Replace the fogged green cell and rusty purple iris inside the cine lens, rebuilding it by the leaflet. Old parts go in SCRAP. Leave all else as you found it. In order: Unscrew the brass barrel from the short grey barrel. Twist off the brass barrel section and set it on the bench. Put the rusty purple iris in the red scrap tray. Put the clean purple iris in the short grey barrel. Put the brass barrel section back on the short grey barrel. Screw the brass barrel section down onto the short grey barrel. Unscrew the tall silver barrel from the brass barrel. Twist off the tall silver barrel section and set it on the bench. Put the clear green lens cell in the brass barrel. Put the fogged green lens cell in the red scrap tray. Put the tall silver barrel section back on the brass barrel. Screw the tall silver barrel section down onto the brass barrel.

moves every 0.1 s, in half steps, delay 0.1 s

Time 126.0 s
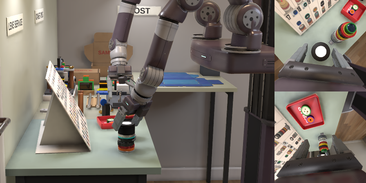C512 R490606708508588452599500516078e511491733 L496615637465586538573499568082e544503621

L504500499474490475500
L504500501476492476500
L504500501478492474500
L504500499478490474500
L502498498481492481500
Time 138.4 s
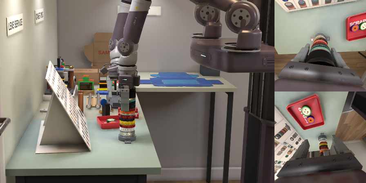C512 R490606708508588452599500516078e511491733 L497607667500600500517500599069e524485658

L504494501
L502494498500482500500
L502496498500454500500
L502498498500424500500
L502500498502402500500
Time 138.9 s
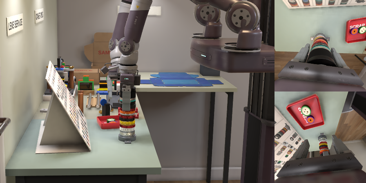C512 R490606708508588452599500516078e511491733 L497606667500600500502500600069e525484658

L502500498502390500500
L502498498502386500500
L502498500500386498500
L502498498500386498500
L502498498502384500500
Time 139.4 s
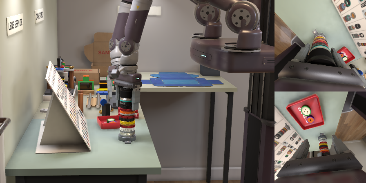C512 R490606708508588452599500516078e511491733 L497606667500600500419500559069e525485658

L502498498502384500500
L502498498500386500500
L502498498500386500500
L502498500502386500500
L502500498502386500500
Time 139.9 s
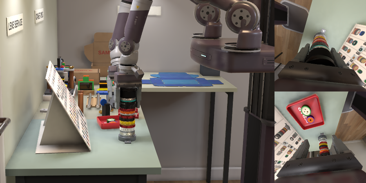C512 R490606708508588452599500516078e511491733 L497606667499600500408499460069e525485658

L502500498502386498500
L502498498502386498500
L502498498502386500500
L502498498500386500500
L502498498500386500500
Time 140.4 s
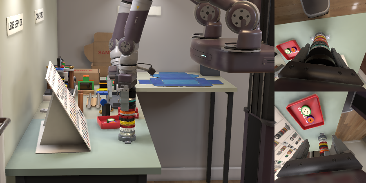C512 R490606708508588452599500516078e511491733 L497606667500600500487500401069e525485657

L502498500502386500500
L502500498502386500500
L502498498502386500500
L502498498502386500500
L502498498502386500500
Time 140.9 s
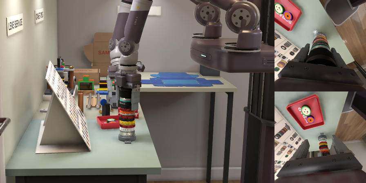C512 R490606708508588452599500516078e511491733 L497606667500600500578500438069e525485657

L502498498502386500500
L502498498502384500500
L502498500500384498500
L502498498500386498500
L502498498500394500500
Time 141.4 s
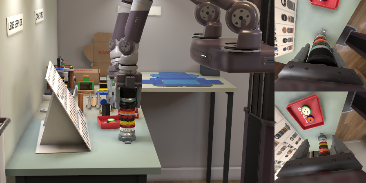C512 R490606708508588452599500516078e511491733 L497606667500600500593500536069e525485657

L502498498502408500500
L502500500502436500500
L502500498500470500500
hold
L502498498500500502500
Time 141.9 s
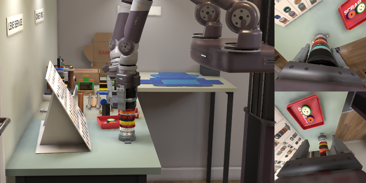C512 R490606708508588452599500516078e511491733 L497606667500600500550500587069e525485657

hold
L502498498500500500500
hold
hold
L502498498500500500485
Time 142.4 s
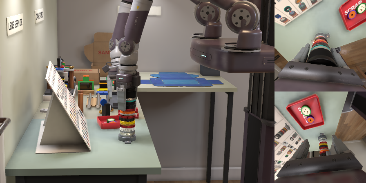C512 R490606708508588452599500516078e511491733 L497606667500600500550500587069e525485657

hold
hold
hold
L500498498502516500500
L502498498500542500493
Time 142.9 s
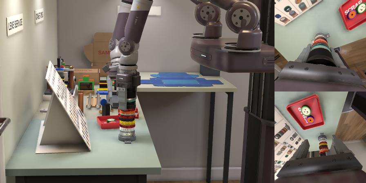C512 R490606708508588452599500516078e511491733 L497606667500600500549500587059e525485657

L502498498500570500500
L500498498500592500500
L500498498500602500500
L500498498500606502500
L500498498500606502500
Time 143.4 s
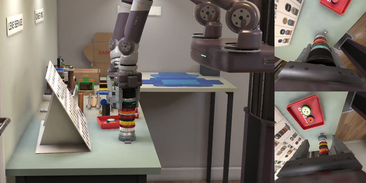C512 R490606708508588452599500516078e511491733 L497606667500600500592500540059e525485657

L500498498498606502500
L500498498498608502500
L500498498498608502500
L501498496498606502500
L501498496498606502500
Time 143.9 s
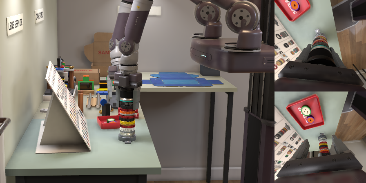C512 R490606708508588452599500516078e511491733 L498606667500600500585500447059e526485657

L498498498498606502500
L498498498498608502500
L498498498500608502500
L498498498499606504500
L498498498499606504500
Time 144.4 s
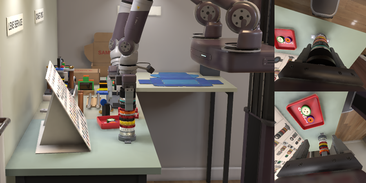C512 R490606708508588452599500516078e511491733 L498606667501600501505501400059e525485657

L498498498499608504500
L498498498499608504500
L498498498499606504500
L498498500499606504500
L498498500499606504500
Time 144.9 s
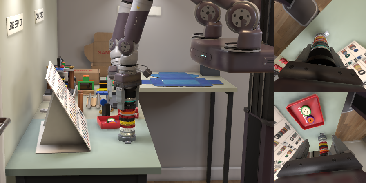C512 R490606708508588452599500516078e511491733 L498606667501600500421501439059e526486657

L498498500499606504500
L498498500501606504500
L498498500501608504500
L498498500501608504500
L500498500502598502500
